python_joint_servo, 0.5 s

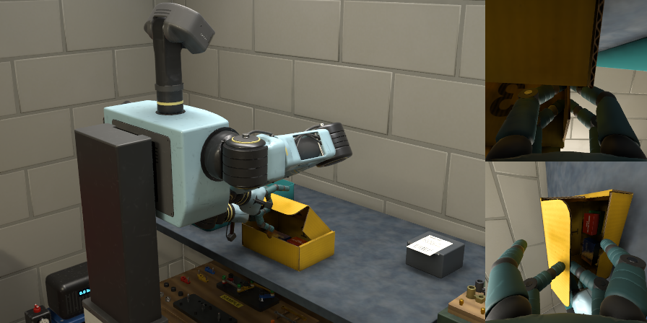R joints 89 4 -121 125 23 -104 -50, 397 12 1024, 86 2 -51, -51 -1 -86, 106, tips 19 -65 131, 19 58 131, -19 9 129, -19 -9 127. L joints 26 46 -82 117 -49 -75 14, 472 146 961, 98 3 -20, -4 100 -5, 0, tips 18 10 131, 19 -4 129, -19 -8 130, -19 6 129. Torso joints 800. Base. Camera -736 -1130 1669, 63 71 -30, 74 -67 -1
right.servo_j([1.556, 0.067, -2.110, 2.188, 0.404, -1.812, -0.880])
right.gripper.move(0.106)
right.move_thumb(0.019, -0.065, 0.131)
right.move_index(0.019, 0.058, 0.131)
right.move_middle(-0.019, 0.009, 0.129)
right.move_ring(-0.019, -0.009, 0.127)
left.servo_j([0.455, 0.807, -1.436, 2.042, -0.853, -1.306, 0.245])
left.gripper.move(0.000)
left.move_thumb(0.018, 0.010, 0.131)
left.move_index(0.019, -0.004, 0.129)
left.move_middle(-0.019, -0.008, 0.130)
left.move_ring(-0.019, 0.006, 0.129)
torso.move(0.800)
base.move(0.000, 0.000, 0.000)

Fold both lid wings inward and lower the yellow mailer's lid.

right.servo_j([1.583, 0.085, -2.069, 2.219, 0.445, -1.822, -0.906])
right.gripper.move(0.107)
right.move_thumb(0.019, -0.064, 0.131)
right.move_index(0.019, 0.059, 0.131)
right.move_middle(-0.019, 0.002, 0.125)
right.move_ring(-0.019, -0.003, 0.126)
left.servo_j([0.454, 0.813, -1.437, 2.053, -0.848, -1.310, 0.232])
left.move_thumb(0.018, 0.009, 0.130)
left.move_index(0.019, -0.002, 0.128)
left.move_middle(-0.019, -0.007, 0.129)
left.move_ring(-0.019, 0.003, 0.128)
